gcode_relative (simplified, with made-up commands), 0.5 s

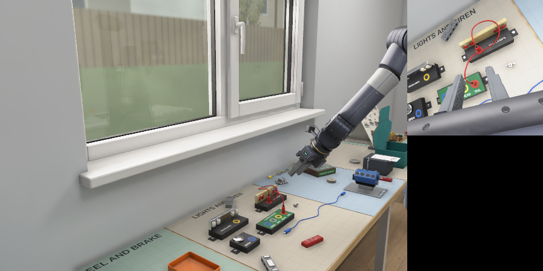R 478 319 930, 63 1 -78, -15 -98 -13, 35. Base. Camera -48 1392 1327, 65 -73 -22, -75 -66 -2

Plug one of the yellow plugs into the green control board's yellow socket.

G91 G1 X57.1 Y-96.1 Z34.0 A23.4 B18.5 C-22.1 S35.5
